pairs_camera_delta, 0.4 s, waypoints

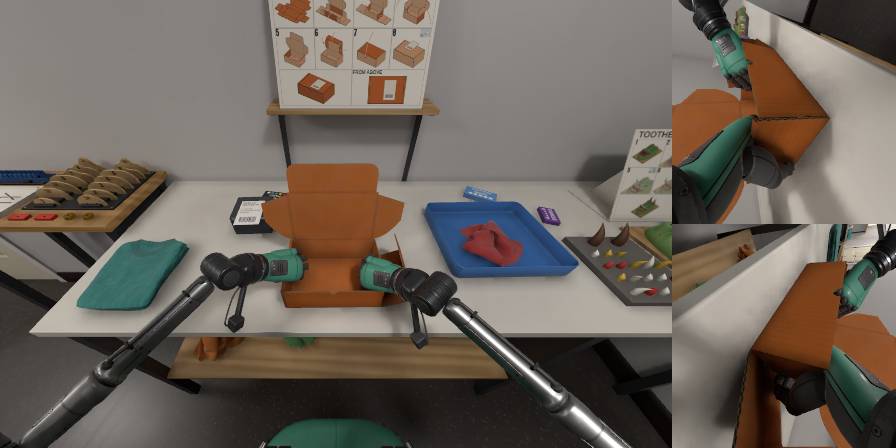R 107 132 611, 18 -2 98, -98 -3 18, 0, tips 15 34 122, 21 48 124, 4 50 124, -13 50 121, -28 49 110. L -119 126 613, -6 14 99, -100 2 -7, 5, tips 15 -35 124, 21 -55 125, 5 -55 124, -13 -56 121, -27 -56 109. Base. Head 0 38. Camera 535, 0 -73 -69

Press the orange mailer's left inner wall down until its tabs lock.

R: position x=+2 y=+4 z=+6 rotation rx=+0.0 ry=+0.6 rz=+0.0 thumb thumb_x=+2 thumb_y=+13 thumb_z=-4 index index_x=-1 index_y=-6 index_z=-3 middle middle_x=+0 middle_y=-3 middle_z=-1 ring ring_x=+1 ring_y=-1 ring_z=+0 little little_x=+0 little_y=+0 little_z=+0 | L: position x=+0 y=+8 z=+8 rotation rx=+0.1 ry=-0.9 rz=+1.6 grip=-5 thumb thumb_x=+3 thumb_y=-14 thumb_z=-4 index index_x=+0 index_y=+4 index_z=-1 middle middle_x=+0 middle_y=+8 middle_z=-4 ring ring_x=+0 ring_y=+1 ring_z=-1 little little_x=-1 little_y=+0 little_z=+1 | base forward=+0 left=+0 turn_left=+0.0 | head pan=+0.0 tilt=-0.1
